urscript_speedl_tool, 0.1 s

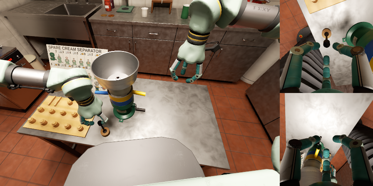R 176 328 361, 0 100 0, -30 0 -95, 38, tips 0 -27 146, 23 13 146, -23 13 146. L -191 487 248, 0 100 0, -7 0 100, 37, tips 0 26 146, 23 -13 147, -23 -13 146. Base. Head -6 50. Camera 1411, 0 77 64, 100 0 0

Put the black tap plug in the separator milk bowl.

speedl(in_tool([0.016, -0.001, 0.020, 0.00, 0.00, 0.00]), a=5) # right
rq_move(187) # right
set_thumb([0.000, 0.000, 0.000]) # right
set_index([0.000, 0.000, 0.000]) # right
set_middle([0.000, 0.000, 0.000]) # right
speedl(in_tool([-0.003, 0.001, 0.000, 0.00, 0.00, 0.00]), a=5) # left
rq_move(189) # left
set_thumb([0.000, 0.000, 0.000]) # left
set_index([0.000, 0.000, 0.000]) # left
set_middle([0.000, 0.000, 0.000]) # left
set_base([0.000, 0.000, 0.00])
set_head([0.00, 0.00])
